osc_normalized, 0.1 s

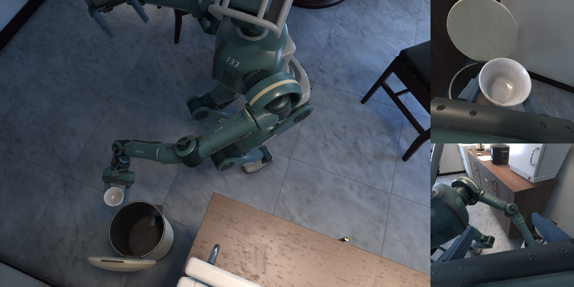R 386 -92 1061, -28 87 -40, 89 39 23, 110. L 661 201 552, 49 66 -58, 81 -59 1, 65. Camera 425 610 1707, -17 -37 -91, -92 40 0

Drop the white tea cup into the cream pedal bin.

[0.000, 0.000, 0.000, 0.000, 0.000, 0.000, -1.00, -0.033, 0.059, -0.132, -0.009, 0.000, -0.108, -0.01]
